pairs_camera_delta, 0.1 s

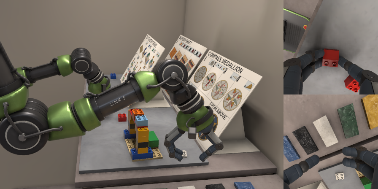R 128 169 732, -3 94 34, -99 -9 14, 42, tips 0 -30 129, 12 29 130, -12 29 130. L -167 76 1128, -3 94 34, 82 -17 55, 25, tips 0 21 144, 12 -21 146, -12 -21 147. Base. Camera 495, 3 -94 -34

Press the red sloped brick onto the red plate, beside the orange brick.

R: position x=+0 y=+0 z=+0 grip=-1 thumb thumb_x=+0 thumb_y=+0 thumb_z=-1 index index_x=+0 index_y=+0 index_z=+0 middle middle_x=+0 middle_y=+0 middle_z=+0 | L: position x=+2 y=-12 z=-6 rotation rx=+0.0 ry=+0.2 rz=+0.1 grip=-15 thumb thumb_x=+0 thumb_y=-30 thumb_z=-15 index index_x=+0 index_y=+24 index_z=-10 middle middle_x=+0 middle_y=+25 middle_z=-11 | base forward=+0 left=+0 turn_left=+0.0
